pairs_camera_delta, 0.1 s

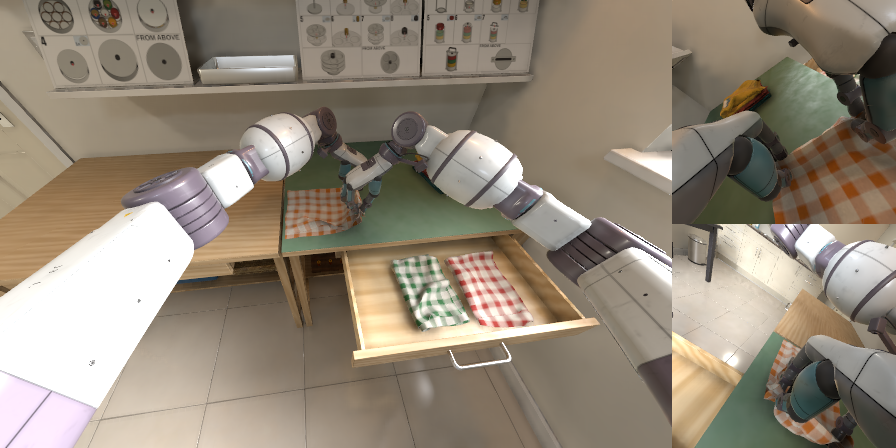R 73 -50 691, -1 70 71, -99 8 -9, 0, tips 22 49 152, 29 69 154, 6 70 154. L 60 -132 819, -3 70 72, -99 8 -11, 2, tips 23 -50 150, 29 -72 153, 6 -74 153. Base. Head -9 46. Camera 1323, 0 -70 -72

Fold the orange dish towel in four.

R: position x=-7 y=-5 z=-5 rotation rx=+0.0 ry=+0.7 rz=-0.7 thumb thumb_x=+1 thumb_y=+12 thumb_z=-4 index index_x=+0 index_y=-8 index_z=-3 middle middle_x=+0 middle_y=-3 middle_z=-1 | L: position x=-8 y=-8 z=-8 rotation rx=+0.0 ry=+0.4 rz=-1.1 grip=-2 thumb thumb_x=+0 thumb_y=-6 thumb_z=-1 index index_x=+0 index_y=+6 index_z=-2 middle middle_x=+1 middle_y=+3 middle_z=+0 | head pan=-0.1 tilt=+0.0
